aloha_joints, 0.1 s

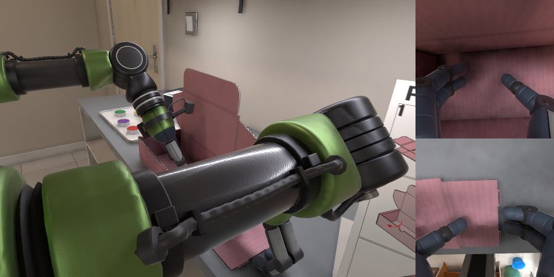R joints 4 6 84 45 -91 90, 506 -164 2, 1 8 -100, -6 -99 -8, 45, tips 0 -32 129, 12 30 130, -12 30 130. L joints -9 -1 95 38 -77 73, 531 93 22, 42 -1 -91, -22 -97 -9, 50, tips 0 33 144, 12 -34 146, -12 -34 147. Torso joints 748. Base. Camera 277 -332 313, 56 71 -42, 80 -60 5
[-0.151, -0.013, 1.655, 0.657, -1.346, 1.276, 0.40, 0.000, 0.033, 0.144, 0.012, -0.034, 0.146, -0.012, -0.034, 0.147, 0.076, 0.111, 1.472, 0.782, -1.591, 1.567, 0.35, 0.000, -0.032, 0.129, 0.012, 0.030, 0.130, -0.012, 0.030, 0.130, 0.748, 0.000, 0.000, 0.000]

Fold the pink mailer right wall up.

[-0.159, -0.009, 1.630, 0.635, -1.330, 1.277, 0.45, 0.000, 0.039, 0.147, 0.012, -0.035, 0.146, -0.012, -0.034, 0.147, 0.076, 0.114, 1.469, 0.782, -1.590, 1.568, 0.36, 0.000, -0.032, 0.129, 0.012, 0.030, 0.130, -0.012, 0.031, 0.131, 0.747, 0.000, 0.000, 0.000]
